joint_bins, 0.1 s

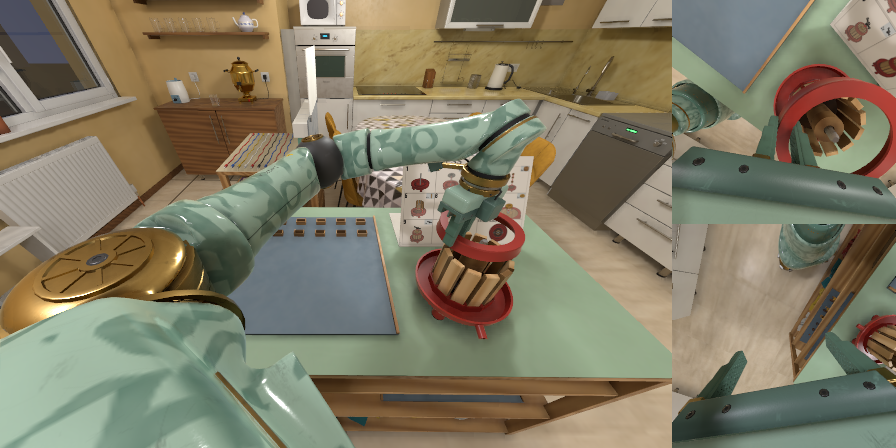R joints 133 59 -94 115 -112 133 -170, 390 -271 378, 0 0 -100, 0 100 0, 110. L joints 95 31 -75 87 -141 131 85, 538 166 243, -1 1 -100, 98 -21 -1, 18. Torso joints 307. Base. Head 50 40. Camera 133 65 563, 49 59 -64, 76 -64 0

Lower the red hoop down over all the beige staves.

128 128 128 128 128 128 128 255 127 124 126 124 126 127 128 25 128 128 128 128 128 128
